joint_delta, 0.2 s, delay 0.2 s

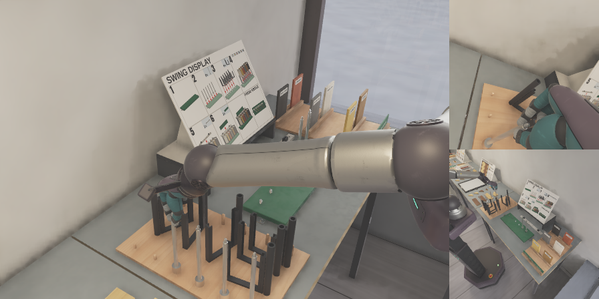R joints -60 77 -67 84 44 37 47, 639 122 166, 3 -2 -100, 69 -72 4, 0, tips 15 37 124, 17 57 126, 7 44 64, -10 41 57, -22 41 52. Torso joints 831. Base. Camera 393 773 773, 17 -83 -53, -98 -21 1

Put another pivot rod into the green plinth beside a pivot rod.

R491424472567491498430501t502514495i502486494m500501499r500502499l500500499 B500500500
